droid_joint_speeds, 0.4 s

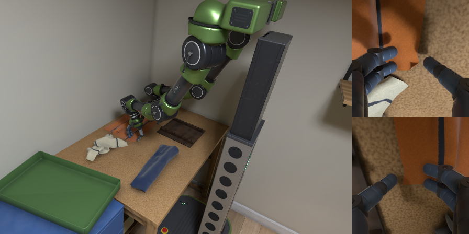R joints -4 17 61 2 -114 4, 505 -191 30, 8 1 -100, 100 0 8, 34, tips 0 -26 146, 12 25 147, -12 25 147. L joints -20 22 54 12 -110 21, 498 49 30, 8 0 -100, -100 0 -8, 35, tips 0 26 146, 12 -25 147, -12 -25 147. Torso joints 768. Base. Camera -218 998 939, 37 -77 -52, -86 -50 13

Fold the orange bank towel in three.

[0.00, 0.16, -0.35, 0.00, 0.06, 0.00, 0.73, 0.000, 0.000, 0.000, 0.000, 0.000, 0.000, 0.000, 0.000, 0.000, 0.02, 0.18, -0.41, 0.02, 0.09, -0.04, 0.73, 0.000, 0.000, 0.000, 0.000, 0.000, 0.000, 0.000, 0.000, 0.000, 0.000, 0.000, 0.000, 0.000]
